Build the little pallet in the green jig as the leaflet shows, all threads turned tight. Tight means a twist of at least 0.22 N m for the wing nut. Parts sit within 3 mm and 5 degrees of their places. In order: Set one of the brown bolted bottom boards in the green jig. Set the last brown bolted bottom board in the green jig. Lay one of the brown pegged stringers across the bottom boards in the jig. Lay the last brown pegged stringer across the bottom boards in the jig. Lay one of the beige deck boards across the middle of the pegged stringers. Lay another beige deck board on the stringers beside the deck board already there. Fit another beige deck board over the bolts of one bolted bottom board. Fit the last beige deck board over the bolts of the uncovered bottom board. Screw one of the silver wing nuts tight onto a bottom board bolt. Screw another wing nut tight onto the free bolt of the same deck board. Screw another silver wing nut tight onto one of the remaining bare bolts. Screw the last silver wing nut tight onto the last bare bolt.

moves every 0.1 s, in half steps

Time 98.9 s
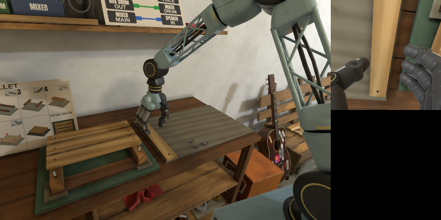C527 R492616433498600498415498448062t500456675i530541678m500541678r470541678e568478378

R506538506
R502522499
hold
R501500502
hold
hold
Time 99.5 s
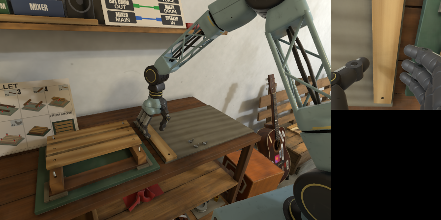C527 R493622434499600499413498451062t500456675i530541678m500541678r470541678e566480380

hold
R502512495
R505522492
R508530493
R505526496
R503524497
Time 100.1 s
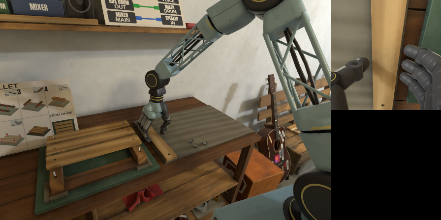C527 R494627433499600499413498451062t500456675i530541678m500541678r470541678e565481382

R501520497
R500514500
hold
hold
Rt500499501
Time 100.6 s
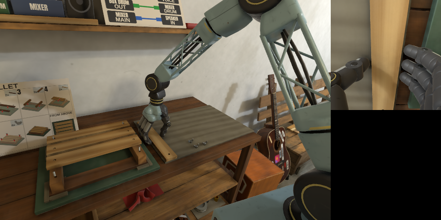C527 R494629433499600499413499451062t500456676i530541678m500541678r470541678e564482383

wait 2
R500504500t500501500i500498500m500498500r500498500
Rt500505500i500495500m500495500r500495500
hold
Rt500505500i500495500m500495500r500495500
Rt500505500i500495500m500495500r500495500
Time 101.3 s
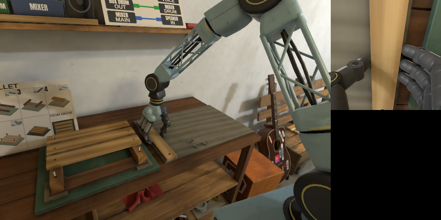C527 R494629433499600500413499451055t500458676i530537678m500536678r470536678e564482382

Rt500505500i500499500m500495500r500495500
Rm500501500r500495500
R499504498t500507499i500496499m500498499r500497499
Rt500519496i500489498m500491498r500492498
Rt500531490i500482495m500484496r500485495
R499500498t500533489i500481495m500483496r500483495
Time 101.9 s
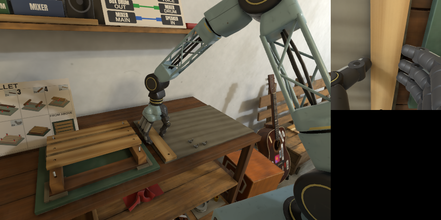C527 R494629432499600499413499451050t500462675i530536678m500534678r470533678e564482382

R499484498499502503500t500532489i500480495m500481495r500481495
R498462494501504502500
R492434484500512500500
R485414471500522500500
R477408459500532500500
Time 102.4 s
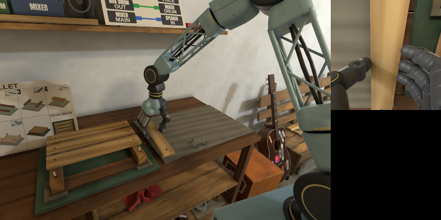C527 R492618429498600500409498459049t500462675i530534678m500534678r470533678e566477376

R474410452500538500500
R470420447498540501500
R469430445498540501500
R467444444500540500500
R462456443500542500500
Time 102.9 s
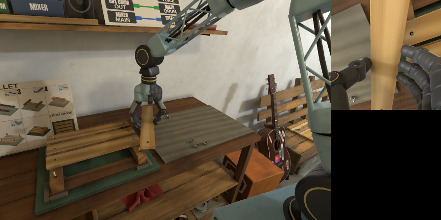C527 R485599416498600500400498493049t500462675i530534678m500534678r470533678e567469360

R461470444498542501500
R460480442498540501500
R458488443498540501500
R455494440500540500500
R455500440500540500500
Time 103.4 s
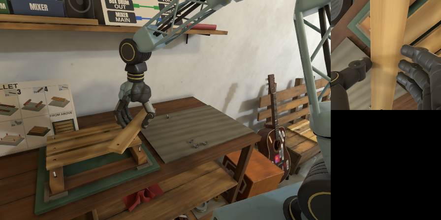C527 R474594401498600501404498529049t500462675i530534678m500534678r470533678e563467352

R455506440500540500500
R453510440498540501500e479508501
R452514439498540501500e484510514
R455516440499542503500e483512519
R454514438501542502500e480514516
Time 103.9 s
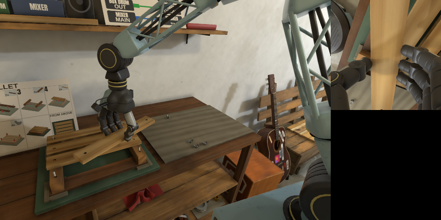C527 R462597386499600501421498561049t500462675i530534678m500534678r470533678e558469352

R452514439500540500500e477516519
R453514440498540501500e473518518
R456514444499538503500e471516513
R463514450499534503500e474516511
R475520466498522501500e477516513
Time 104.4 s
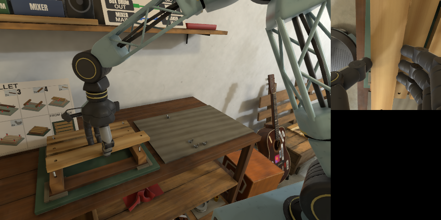C527 R451601371499600502446498584049t500462675i530534678m500534678r470533678e551474356

R486524484500512500500e485516518
R496516495
hold
hold
R500500500
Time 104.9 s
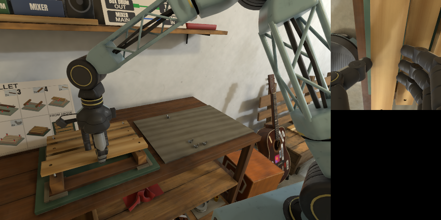C527 R449604369499600502451498587049t500462675i530534678m500534678r470533678e549476358

R500500500
hold
R502500499503500501500
R503506501508498504500e505496496
R504512501513498506500e505494496
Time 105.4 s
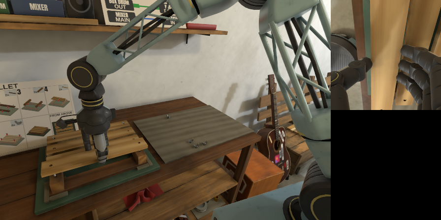C527 R449605369498600504450496587049t500462675i530534678m500534678r470533678e549475358

R504512501513496506500e505496496
R502512499510498505500e502498495
R502514499
R502514499
R502514499
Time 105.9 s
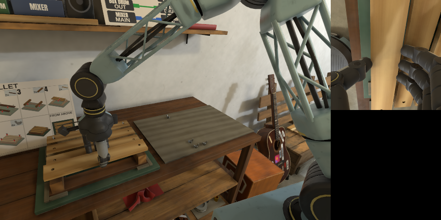C527 R450608370495599511449488585049t500462675i530534678m500534678r470533678e549475357

R502516499503500501500
R501520497505500502500e494502502
R501516497505500502500e498502505
hold
hold
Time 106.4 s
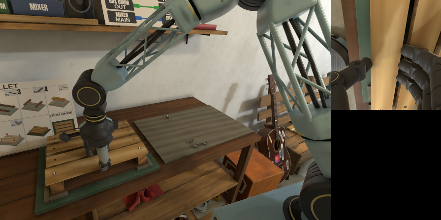C527 R450612370494599514450485585049t500462675i530534678m500534678r470533678e548476358

hold
R500502500t500524493i500486497m500486497r500486496
Rt500508498i500495499m500495499r500495499
R500504500t500499500i500501500m500501500r500501500
R502500499
R502488499i500501500m500501500r500501500
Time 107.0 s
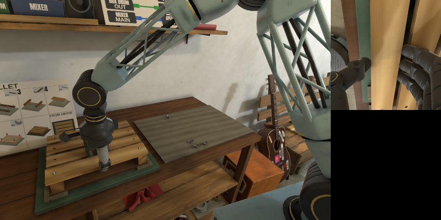C527 R450612370494599514450485585053t500460675i530536678m500536678r470535678e548476358

R503472501t500499500i500501500
R513450506496500499500t500497500i500503500m500502500r500502500
R524440515492500496500i500505500m500505500r500506500
R539448524485500495500i500504500
R546462528482500492500
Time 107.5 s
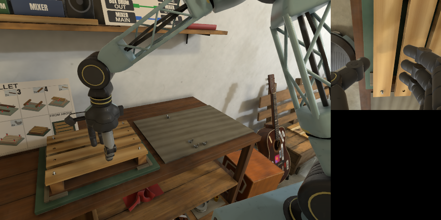C527 R455601372496600507449492586059t500458675i530540678m500540678r470540678e556472357

R541476526484500491500
R530484517489500493500
R515492507
R506496504497500499500
hold
